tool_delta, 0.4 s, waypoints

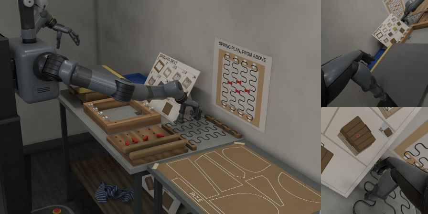R 157 946 2156, 1 100 2, 87 -2 50, 70, tips 17 3 124, 28 90 125, 6 90 125, -13 40 62. L -539 683 2629, 17 98 3, -98 18 -7, 96, tips 17 13 122, 29 -106 123, 6 -107 125, -18 -107 121. Base. Camera 960, 0 38 93, 100 -1 0

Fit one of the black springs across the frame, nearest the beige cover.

R501499483500500500485t501509501i500495500m500497500r500501496 L500500500t500500500 B500500500
